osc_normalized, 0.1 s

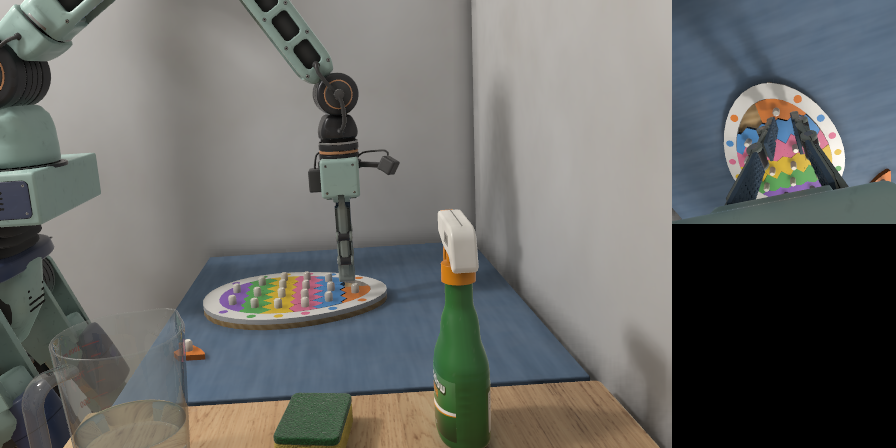R 549 -11 68, 0 0 -100, -3 -100 0, 25. Base. Camera 542 -1088 373, -1 98 -21, 100 -1 -6

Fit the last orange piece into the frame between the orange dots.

[-0.120, -0.090, 0.001, 0.000, -0.002, -0.024, 0.64, 0.000, 0.000, 0.000]
